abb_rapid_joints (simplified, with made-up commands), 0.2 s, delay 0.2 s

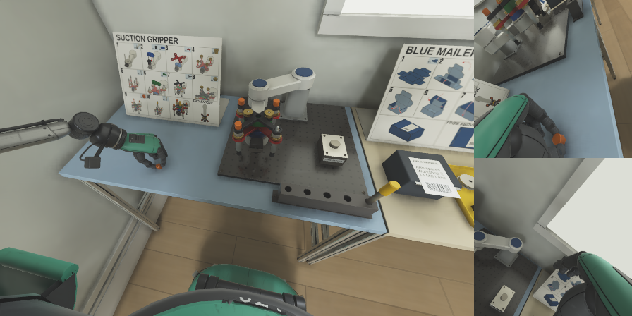R joints 117 44 -53 94 77 -115 42, 478 -213 498, 0 -1 -100, 100 0 0, 96, tips 15 -12 123, 21 106 124, 4 106 125, -13 107 122, -28 104 102. L joints 97 88 -115 105 120 -42 -65, 417 349 4, 1 0 -100, -50 87 -1, 5, tips 15 -30 124, 16 -57 126, 7 -43 72, -9 -40 64, -21 -39 58. Torso joints 228. Base. Head 11 45. Camera 140 16 478, 59 14 -80, 19 -98 -3
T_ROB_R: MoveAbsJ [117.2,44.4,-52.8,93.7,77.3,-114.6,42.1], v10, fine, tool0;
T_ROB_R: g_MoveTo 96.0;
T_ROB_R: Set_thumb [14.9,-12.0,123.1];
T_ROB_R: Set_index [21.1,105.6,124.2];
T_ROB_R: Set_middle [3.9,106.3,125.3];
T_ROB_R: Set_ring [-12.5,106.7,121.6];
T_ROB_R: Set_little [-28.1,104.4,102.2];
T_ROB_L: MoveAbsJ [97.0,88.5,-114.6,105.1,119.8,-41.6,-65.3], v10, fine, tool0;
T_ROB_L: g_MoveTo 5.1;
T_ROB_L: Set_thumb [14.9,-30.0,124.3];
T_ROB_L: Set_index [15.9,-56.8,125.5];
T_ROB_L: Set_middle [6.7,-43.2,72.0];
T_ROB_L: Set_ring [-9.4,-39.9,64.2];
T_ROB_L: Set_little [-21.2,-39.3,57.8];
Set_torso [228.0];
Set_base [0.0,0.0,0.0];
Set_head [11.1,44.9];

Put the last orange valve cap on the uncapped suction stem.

T_ROB_R: MoveAbsJ [117.2,44.4,-52.8,93.7,77.4,-114.6,42.1], v10, fine, tool0;
T_ROB_L: MoveAbsJ [99.4,91.3,-110.6,109.1,116.3,-46.6,-59.2], v150, fine, tool0;
T_ROB_L: g_MoveTo 0.0;
T_ROB_L: Set_thumb [16.6,-44.1,120.2];
T_ROB_L: Set_index [17.9,-43.8,120.5];
T_ROB_L: Set_middle [6.7,-43.3,67.4];
T_ROB_L: Set_ring [-9.4,-39.9,61.2];
T_ROB_L: Set_little [-20.6,-39.3,54.3];
